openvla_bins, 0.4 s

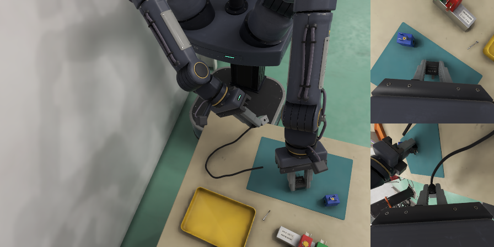R 193 -2 803, 78 54 33, -45 11 89, 16. L 302 160 755, 21 80 56, -98 19 8, 29. Camera 1648, -18 -48 -86

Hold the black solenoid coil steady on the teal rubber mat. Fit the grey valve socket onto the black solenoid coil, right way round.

127 123 126 76 116 105 0 125 123 119 128 127 128 1
